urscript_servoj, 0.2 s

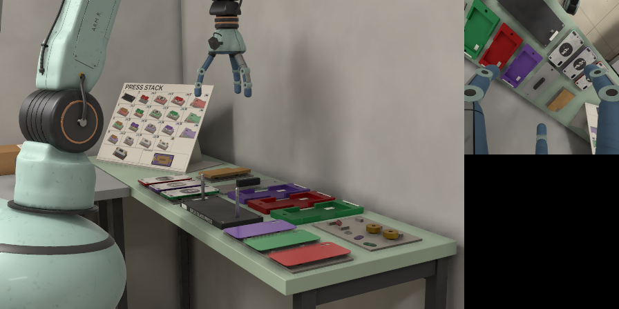R joints 2 6 91 0 72 -81, 445 -11 277, 0 0 -100, 19 98 0, 133, tips 0 -74 148, 65 37 148, -65 37 148. Torso joints 206. Base. Camera -693 -953 374, 76 62 -17, 63 -78 -2
servoj([0.0268, 0.1058, 1.5960, 0.0056, 1.2597, -1.4125])
rq_move(16)
set_thumb([0.000, -0.074, 0.148])
set_index([0.065, 0.037, 0.148])
set_middle([-0.065, 0.037, 0.148])
set_torso([0.206])
set_base([0.000, 0.000, 0.0000])

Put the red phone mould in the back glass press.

servoj([0.0507, 0.0798, 1.6974, 0.0103, 1.1843, -1.2104])
rq_move(24)
set_thumb([0.000, -0.074, 0.146])
set_index([0.064, 0.037, 0.147])
set_middle([-0.064, 0.037, 0.147])
